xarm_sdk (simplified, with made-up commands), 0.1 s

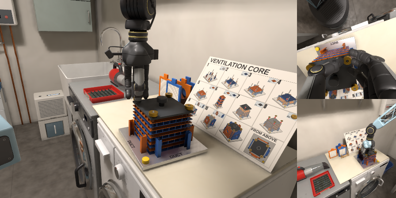R 546 -87 177, 0 0 -100, 66 76 0, 20, tips 0 -20 175, 30 15 176, 0 24 179, -30 14 176. Base. Camera 92 -519 402, 71 60 -36, 65 -76 3
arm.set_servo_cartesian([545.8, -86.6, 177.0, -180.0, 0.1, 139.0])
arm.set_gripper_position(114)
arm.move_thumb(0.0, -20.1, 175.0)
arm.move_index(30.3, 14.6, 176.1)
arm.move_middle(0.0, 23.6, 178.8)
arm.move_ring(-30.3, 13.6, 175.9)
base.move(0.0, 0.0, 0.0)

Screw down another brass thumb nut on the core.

arm.set_servo_cartesian([546.1, -85.6, 177.0, -180.0, 0.1, 115.0])
arm.set_gripper_position(31)
arm.move_thumb(0.0, -11.6, 172.0)
arm.move_index(30.3, 14.3, 176.0)
arm.move_middle(0.0, 11.6, 175.0)
arm.move_ring(-30.3, 14.2, 176.0)
base.move(0.1, -0.1, 0.0)
